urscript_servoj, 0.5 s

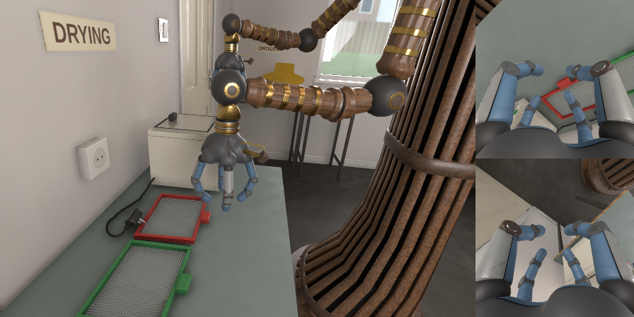R joints 46 47 -85 97 48 -98 -44, 653 -176 252, 0 0 -100, 0 100 0, 60, tips 0 -39 179, 40 0 179, 0 40 179, -40 0 179. L joints 94 -5 -68 99 -5 -97 -95, 493 406 81, -1 0 -100, -38 93 1, 85, tips 0 44 179, 44 0 179, 0 -61 179, -43 0 179. Torso joints 625. Base. Camera 332 1003 450, 20 -90 -39, -97 -24 6
servoj([0.8048, 0.8287, -1.4855, 1.6979, 0.8362, -1.7171, -0.7681]) # right
rq_move(177) # right
set_thumb([0.000, -0.039, 0.179]) # right
set_index([0.040, 0.000, 0.179]) # right
set_middle([0.000, 0.040, 0.179]) # right
set_ring([-0.040, 0.000, 0.179]) # right
servoj([1.6469, -0.0867, -1.1886, 1.7257, -0.0865, -1.6957, -1.6558]) # left
rq_move(144) # left
set_thumb([0.000, 0.044, 0.179]) # left
set_index([0.044, 0.000, 0.179]) # left
set_middle([0.000, -0.061, 0.179]) # left
set_ring([-0.043, 0.000, 0.179]) # left
set_torso([0.625])
set_base([0.000, 0.000, 0.0000])

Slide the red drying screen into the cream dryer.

servoj([0.8053, 0.8297, -1.4844, 1.6997, 0.8378, -1.7193, -0.7677]) # right
servoj([1.4646, 0.1718, -1.2495, 1.5764, 0.1694, -1.6235, -1.5804]) # left
rq_move(167) # left
set_thumb([0.000, 0.038, 0.177]) # left
set_index([0.035, 0.000, 0.176]) # left
set_middle([0.000, -0.045, 0.177]) # left
set_ring([-0.034, 0.000, 0.176]) # left
set_torso([0.624])
set_base([0.000, 0.000, -0.0002])
